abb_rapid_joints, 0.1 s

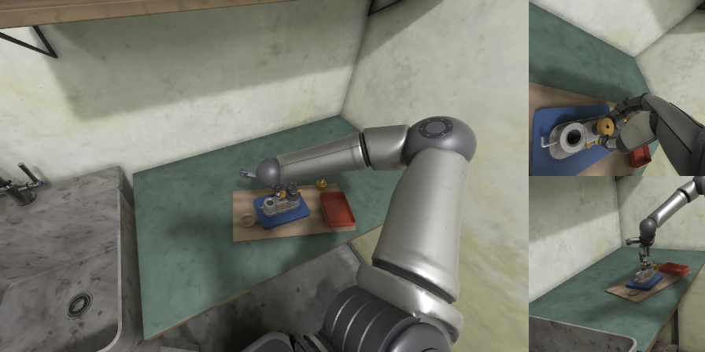R joints 131 58 30 120 -117 -78 125, 450 -299 111, -1 1 -100, 44 -90 -1, 34, tips 13 16 105, 20 63 106, 5 63 105, -8 34 55. Torso joints 775. Base. Head -30 48. Camera 119 -41 646, 58 -33 -74, -50 -87 0
MoveAbsJ [130.8,58.4,29.8,119.6,-116.6,-78.2,124.8], vmax, fine, tool0;
g_MoveTo 34.4;
Set_thumb [12.5,15.9,104.9];
Set_index [19.8,62.9,105.5];
Set_middle [5.5,63.0,105.3];
Set_ring [-8.1,33.9,55.3];
Set_torso [774.6];
Set_base [0.0,0.0,0.0];
Set_head [-30.0,48.1];

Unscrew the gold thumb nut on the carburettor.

MoveAbsJ [120.1,46.9,38.6,102.9,-92.3,-92.0,153.7], vmax, fine, tool0;
g_MoveTo 34.1;
Set_thumb [12.8,15.3,105.0];
Set_index [19.7,62.7,105.5];
Set_middle [5.5,63.0,106.0];
Set_ring [-8.1,33.8,55.2];
Set_base [-0.1,0.0,0.0];
Set_head [-29.9,48.1];
